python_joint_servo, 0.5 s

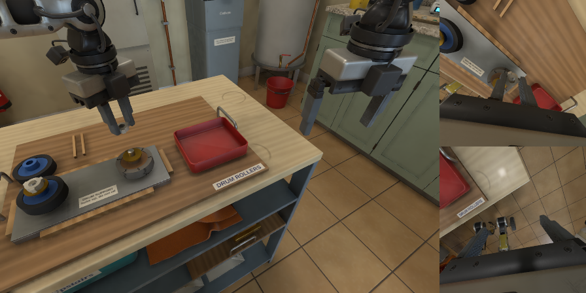R joints -26 129 32 115 -58 76 -139, 374 -276 163, 0 0 -100, 0 -100 0, 110. L joints 110 24 -108 79 -70 84 -82, 510 117 117, -1 -1 -100, 74 -67 0, 27. Torso joints 308. Base. Camera 121 -16 386, 72 -14 -68, -19 -98 0
right.servo_j([-0.451, 2.244, 0.563, 2.015, -1.019, 1.334, -2.427])
right.gripper.move(0.110)
left.servo_j([1.911, 0.425, -1.892, 1.373, -1.217, 1.468, -1.433])
left.gripper.move(0.027)
torso.move(0.308)
base.move(0.000, 0.000, 0.000)

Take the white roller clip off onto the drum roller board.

left.servo_j([1.742, 0.318, -1.927, 1.045, -1.266, 1.398, -1.641])
left.gripper.move(0.000)
